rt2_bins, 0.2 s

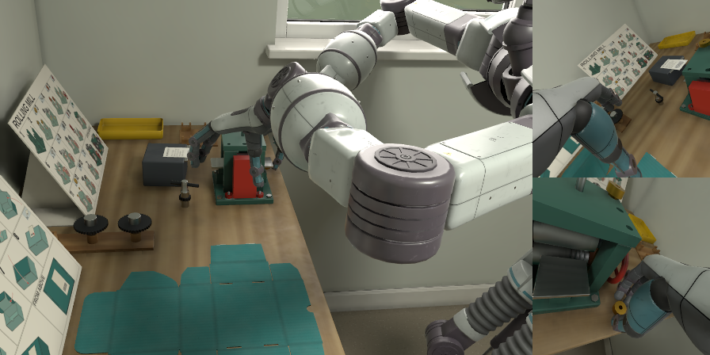R 633 -330 22, 2 -1 -100, 94 -35 2, 27, tips 21 34 153, 34 82 154, 9 80 154. L 679 81 200, 13 -4 -99, -96 25 -13, 119, tips 21 13 152, 34 -129 154, 9 -130 155. Base. Camera 503 1159 758, 8 -88 -47, -99 -11 5

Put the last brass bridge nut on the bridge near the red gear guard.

0 128 128 128 128 128 128 215 128 130 128 128 125 128 128 125 128 128 128 128 128 128 128 0 128 128 128 128 128 128 128 128 128 128 128 128
